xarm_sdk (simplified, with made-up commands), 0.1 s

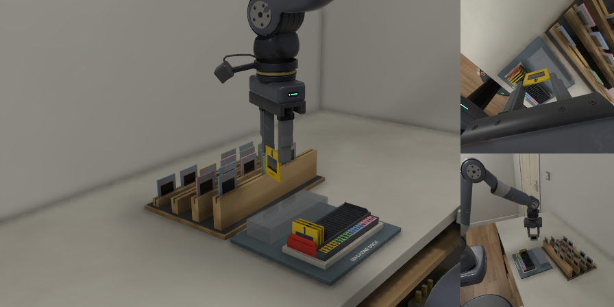R 499 74 172, 0 0 -100, 96 -27 0, 49. Base. Camera -107 641 458, 75 -58 -33, -62 -78 -3
arm.set_servo_cartesian([499.0, 74.4, 171.9, -179.9, -0.1, 74.3])
arm.set_gripper_position(382)
base.move(0.0, 0.0, 0.0)

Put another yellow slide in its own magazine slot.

arm.set_servo_cartesian([470.9, 66.8, 162.4, -179.8, -0.1, 83.3])
arm.set_gripper_position(352)
